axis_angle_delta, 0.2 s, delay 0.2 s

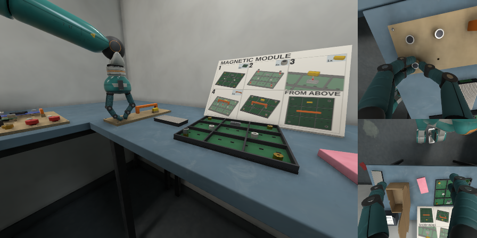R 290 -150 1085, 0 0 -100, 0 100 0, 126, tips 0 -75 146, 12 74 147, -12 74 147. L 434 480 827, 1 0 -100, 95 -30 0, 4, tips 0 10 144, 12 -11 146, -12 -11 146. Base. Head 33 16. Camera 172 50 941, 81 52 -27, 54 -84 0

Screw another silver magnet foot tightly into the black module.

right position: 0.0 0.0 0.0
left position: 0.0 0.0 0.9; gripper: 0.0; thumb: 0.0 -1.0 -0.4; index: 0.0 0.8 -0.3; middle: 0.0 0.9 -0.3
base: 0.0 0.0 0.0
head: -0.1 0.0
